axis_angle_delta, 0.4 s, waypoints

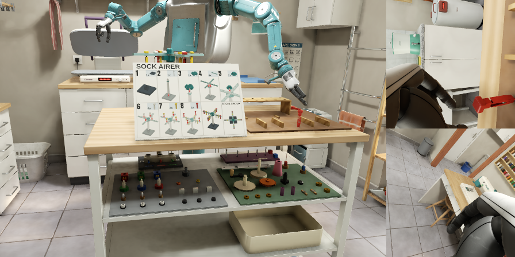R 377 -421 1235, 5 0 -100, 100 0 5, 27, tips 15 18 124, 15 76 125, 6 44 75. L 319 787 999, -28 58 -77, -90 -43 0, 17, tips 15 -25 124, 15 -69 125, 7 -44 74. Base. Camera 1550 1126 1208, -78 -57 -27, -59 80 2

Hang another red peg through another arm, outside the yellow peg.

right position: 0.0 0.0 0.0; gripper: 2.7; thumb: 0.0 0.0 0.0; middle: 0.0 0.0 0.0
left position: 0.8 -0.9 -1.7; rotation: 0.02 -0.02 -1.00 3.8; thumb: 0.0 0.0 0.0; index: 0.0 0.0 0.0; middle: -0.1 0.0 -0.1
base: 0.0 0.0 0.0
